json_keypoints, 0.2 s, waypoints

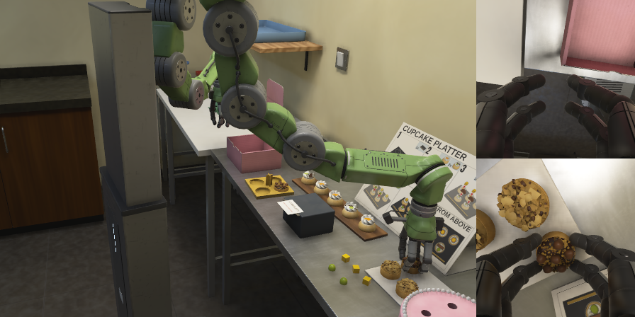R 489 -436 29, 0 0 -100, 57 82 0, 30, tips 19 -22 146, 18 24 146, -18 24 146, -18 -24 146. L 356 461 145, 0 0 -100, 0 -100 0, 24, tips 18 20 147, 18 -20 147, -18 -20 147, -18 20 146. Base. Camera -341 -1073 724, 41 82 -40, 90 -45 2
{"right": {"points": [488.8, -435.7, 148.8, 474.7, -456.2, 28.7, 502.9, -415.0, 28.8], "thumb": [19.0, -22.4, 146.0], "index": [18.4, 23.5, 145.6], "middle": [-18.4, 24.4, 146.1], "ring": [-18.4, -24.3, 145.8]}, "left": {"points": [356.3, 460.7, 264.8, 356.0, 438.6, 144.8, 356.0, 482.7, 144.8], "thumb": [18.4, 20.2, 147.0], "index": [18.4, -19.9, 146.5], "middle": [-18.4, -19.9, 146.5], "ring": [-18.4, 19.7, 146.4]}, "base": [0.0, 0.0, 0.000]}

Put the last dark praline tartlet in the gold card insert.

{"right": {"points": [488.5, -435.6, 156.4, 478.6, -450.0, 36.4, 498.5, -421.0, 36.5], "thumb": [18.7, -14.8, 143.8], "index": [18.4, 12.8, 142.4], "middle": [-18.4, 11.7, 142.6], "ring": [-18.4, -12.6, 142.4]}, "left": {"points": [356.4, 460.7, 264.8, 356.2, 438.4, 144.8, 356.2, 482.6, 144.8], "thumb": [18.4, 20.4, 147.1], "index": [18.4, -20.2, 146.6], "middle": [-18.4, -20.2, 146.6], "ring": [-18.4, 19.5, 146.7]}, "base": [0.2, 0.1, 0.000]}
